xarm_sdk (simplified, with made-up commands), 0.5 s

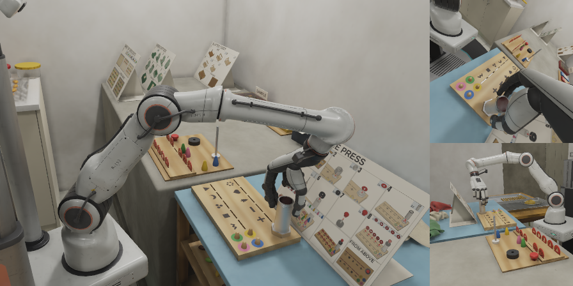R 508 -328 940, -1 -17 -99, 7 98 -17, 58, tips 22 27 176, 34 106 178, 9 106 178, -14 57 94, -30 55 84. Base. Camera -196 -792 1520, 60 67 -44, 76 -65 6
arm.set_servo_cartesian([507.6, -328.2, 940.1, -170.1, 0.2, 175.8])
arm.set_gripper_position(360)
arm.move_thumb(21.7, 26.9, 176.5)
arm.move_index(34.1, 106.0, 178.1)
arm.move_middle(8.9, 106.1, 178.0)
arm.move_ring(-13.8, 56.8, 93.8)
arm.move_little(-30.4, 55.4, 84.4)
base.move(0.0, 0.0, 0.0)

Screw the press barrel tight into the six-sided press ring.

arm.set_servo_cartesian([507.3, -327.6, 940.2, -169.9, -0.1, 174.5])
arm.set_gripper_position(299)
arm.move_thumb(21.7, 31.9, 176.5)
arm.move_index(34.0, 101.0, 178.1)
arm.move_middle(8.9, 101.1, 178.0)
arm.move_ring(-13.8, 56.7, 93.8)
arm.move_little(-29.5, 55.3, 83.9)
base.move(-0.1, 0.1, 0.0)
